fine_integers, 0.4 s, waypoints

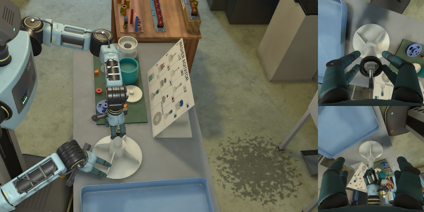R 408 -236 341, 11 41 -91, -97 26 0, 112, tips 19 -66 131, 19 66 131, -19 66 131, -19 -66 131. L 456 -13 235, 0 0 -100, -49 87 0, 46, tips 19 31 131, 19 -31 131, -19 -33 131, -19 33 131. Base. Camera 589 -855 1516, 2 62 -79, 99 12 12
40849,-23556,34067,-16841,22004,3729,11170,1858,-6586,13115,1857,6571,13121,-1857,6573,13120,-1857,-6572,13121,45626,-1349,23470,8024,-30348,53,4598,1857,3125,13126,1857,-3093,13132,-1857,-3336,13124,-1857,3328,13125,0,0,0

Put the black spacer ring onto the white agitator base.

40869,-23554,34059,-16848,22014,3717,11170,1858,-6583,13116,1857,6568,13122,-1857,6567,13122,-1857,-6567,13122,45582,-1340,21051,8652,-32173,-722,4583,1857,3153,13149,1857,-3071,13141,-1857,459,11823,-1857,-372,11875,-3,-6,0
